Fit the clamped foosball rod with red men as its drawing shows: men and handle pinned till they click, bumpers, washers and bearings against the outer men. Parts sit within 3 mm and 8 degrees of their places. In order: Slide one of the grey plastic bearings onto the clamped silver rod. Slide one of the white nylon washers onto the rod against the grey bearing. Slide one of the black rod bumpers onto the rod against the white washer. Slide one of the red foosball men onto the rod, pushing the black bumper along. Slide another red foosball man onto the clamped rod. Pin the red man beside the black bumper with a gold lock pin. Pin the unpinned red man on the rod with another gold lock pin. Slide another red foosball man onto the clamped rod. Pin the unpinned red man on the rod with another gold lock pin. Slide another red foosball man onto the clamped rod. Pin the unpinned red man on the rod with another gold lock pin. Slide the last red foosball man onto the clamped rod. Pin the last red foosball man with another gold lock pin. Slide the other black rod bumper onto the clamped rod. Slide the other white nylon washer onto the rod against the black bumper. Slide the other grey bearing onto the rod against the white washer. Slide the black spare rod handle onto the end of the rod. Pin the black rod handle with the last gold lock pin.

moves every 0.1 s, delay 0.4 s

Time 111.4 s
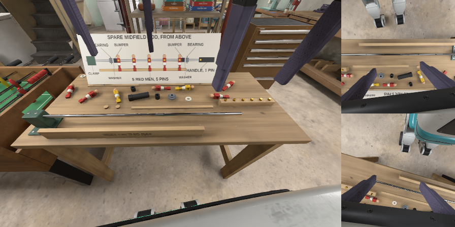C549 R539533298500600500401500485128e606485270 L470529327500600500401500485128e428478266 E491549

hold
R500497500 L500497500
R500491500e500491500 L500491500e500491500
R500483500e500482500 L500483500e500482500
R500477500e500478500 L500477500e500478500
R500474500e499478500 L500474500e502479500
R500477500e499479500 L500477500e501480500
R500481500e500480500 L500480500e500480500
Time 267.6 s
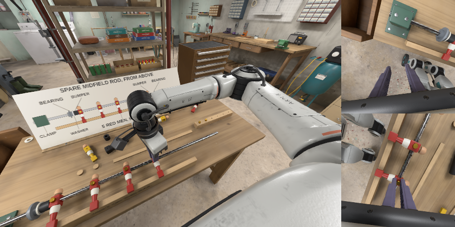C543 R483610305502600503436499577012e554540326 L387600224510599491561501579042e382542155 E475542

R500491501
R501484503500503500512
R508487514500513500500
R516494527500523501500
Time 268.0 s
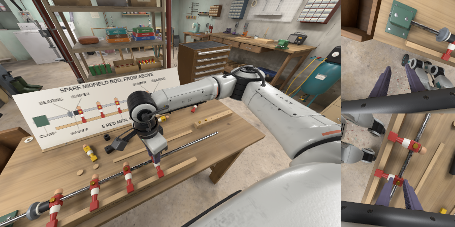C543 R483610305502600503436499577030e554540326 L387599224510599491561501579042e382542155 E475542

R521500535500529501500
R522504538500532501500
R523506539501534501500
R523506539501534500500
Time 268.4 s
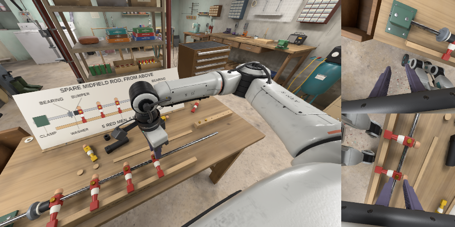C543 R486605309502600502448499585038e556538327 L387600224510599491561501579042e383542155 E475542

R523505539500534500500
R523505539500534501500
R523505539501534501500e516499496
R523505539501533500500
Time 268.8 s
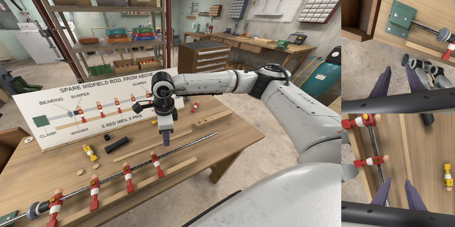C543 R496607326501600502495498600042e569539325 L387600224510599491561501579042e382542155 E475542

R523505539501533500500
R523506539501534501500
R523505539501534501500
R523505539501533500500
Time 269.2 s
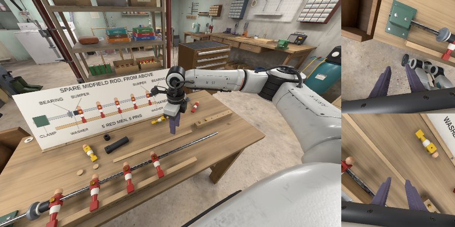C543 R506609343501600501546499589042e578539323 L387600224510599491561501579042e382542155 E475542

R523505539500533500500
R523505539500534501500
R522505539501534500500
R522505539501533500500
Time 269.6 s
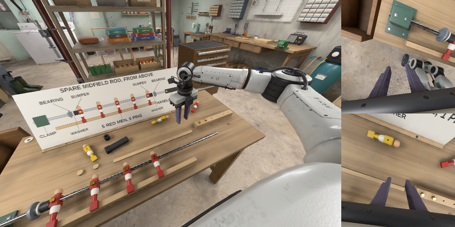C543 R516611359501600501581499559042e581541322 L387600224510599491561501579042e382542155 E475542

R522505538501532500500
R521505536501530500500
R517504530501525500500
R513503524501520500500
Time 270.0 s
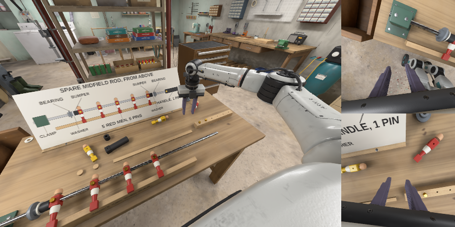C543 R526613376500600500600500510042e579542323 L387599224510599491561501579042e382542155 E475542

R508502517501514499500
R504501510501508499500
R501500505
R501500502
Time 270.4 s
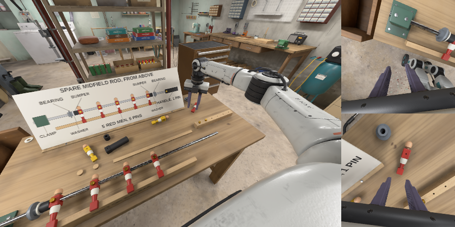C543 R536615392499600499592500461042e571543325 L387600224510599491561501579042e382542155 E475542

R500500500500500500500
hold
hold
hold
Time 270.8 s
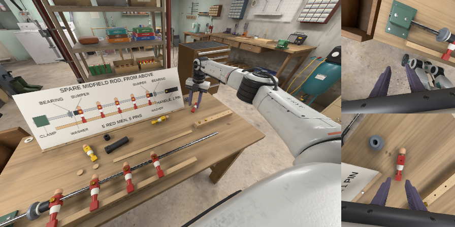C543 R538616396500600500587500451042e564543326 L387600224510599491561501579042e382542155 E475542

hold
R500503500
R500507500
R500511500
R500513500
R500515500
R500515500
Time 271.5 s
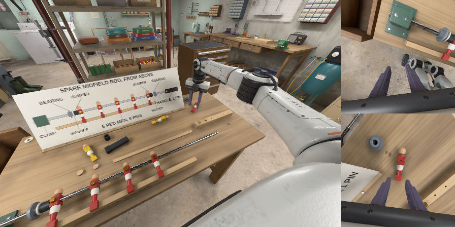C543 R538616396500600500587500451042e564544326 L387600224510599491561501579042e382542155 E475542

R500513500
R500509501
R500506500
R500503500
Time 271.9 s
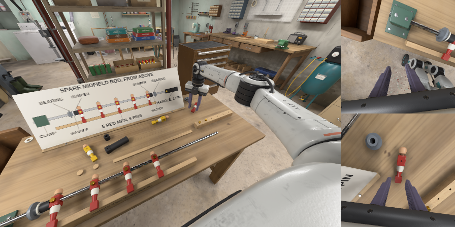C543 R538622396500600500587500451042e563546326 L387600224510599491561501579042e382542155 E475542

R500501500
hold
hold
R500500500500500500460
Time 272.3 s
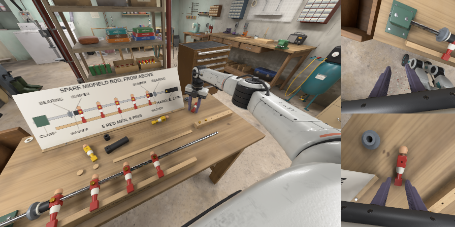C543 R538626396500600500587500451042e562548326 L387600224510599491561501579042e382542155 E475542

R500500500500500500460
R500500500500500500460
R500500500500500500469
hold
hold
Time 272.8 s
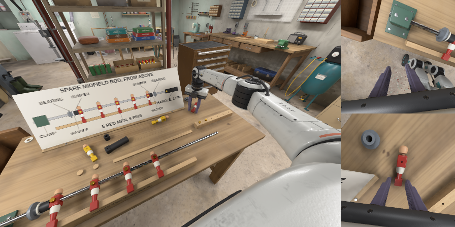C543 R538627396500600500587500451041e562549326 L387600224510599491561501579042e382542155 E475542

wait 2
R500491500
R501482498500499500500
R508480486499494500500
R515482473498489499500
R521485460496485499500
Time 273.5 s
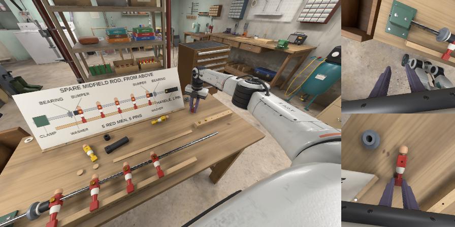C543 R538626396500600500587500451021e562549326 L387600224510599491561501579042e382542155 E475542

R526488449495480499500e557490481
R530489443494478500500e556490476
R531490441493477500500
R531490442493477500500
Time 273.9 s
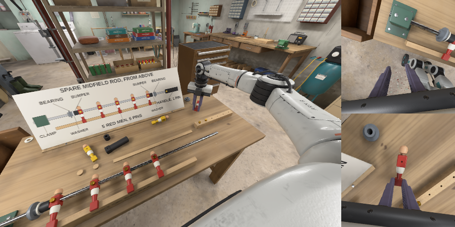C543 R542618388501600499592498462021e575545324 L387600224510599491561501579042e382542155 E475542

R530490442493477500500
R530489442493477500500
R531489442492477501500
R526493447493479501500
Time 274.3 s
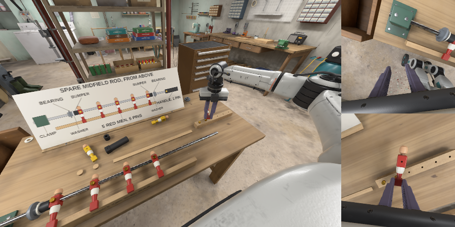C543 R555613363504600493600496495021e599541313 L387599224510599491561501579042e382542155 E475542

R519499455494483501500
R509506470496489500500
R500512485
R496511495498499500500
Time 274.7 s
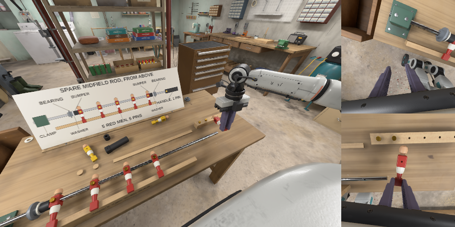C543 R568609338506599486596498529021e616539298 L387599224510599491561501579042e382542155 E475542

hold
hold
hold
hold
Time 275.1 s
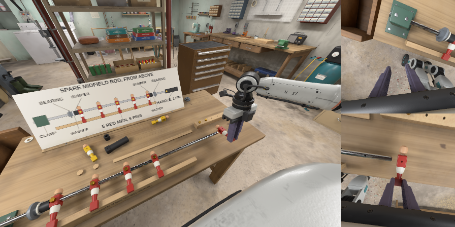C543 R571612327508598482591500542021e622539290 L387599224510599491561501579042e382542155 E475542

R498500499501500500500
R497499498501500499500
R497499498
R497499498
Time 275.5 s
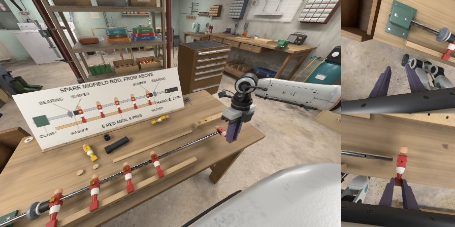C543 R571612327508598481591500542021e622539290 L387599224510599491561501579042e382542155 E475542

R496500498
R494500497
R493500497
R492500496
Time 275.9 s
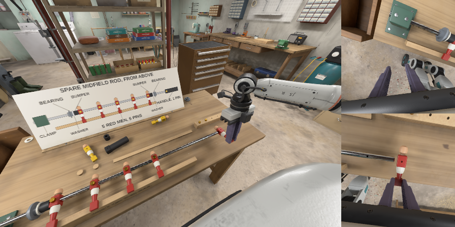C543 R570612326509598482591499542021e621539291 L387599224510599491561501579042e382542155 E475542

R488500494
R484500492
R478500490
R472500487
